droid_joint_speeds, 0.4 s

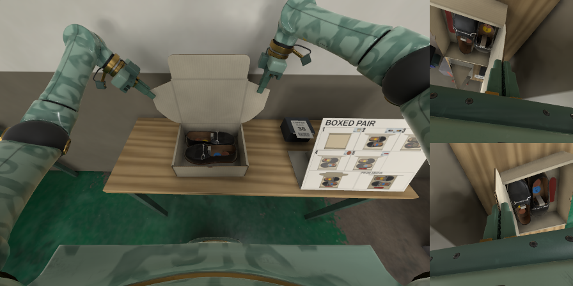R joints 101 23 -91 56 135 -105 -19, 618 -170 1067, 2 18 -98, -100 9 0, 2. L joints 70 29 -31 60 121 -124 -23, 612 241 1048, 7 -57 -82, 99 10 1, 2. Torso joints 349. Base. Head 0 53. Camera 136 0 1377, 60 0 -80, 0 -100 0

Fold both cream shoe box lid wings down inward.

[0.16, 0.26, -0.24, 0.72, -0.23, 0.41, 1.30, 1.00, -0.57, 0.42, 0.07, 1.33, -0.56, 0.72, 1.15, 1.00, 0.000, 0.000, 0.000, 0.000, 0.00, 0.00]
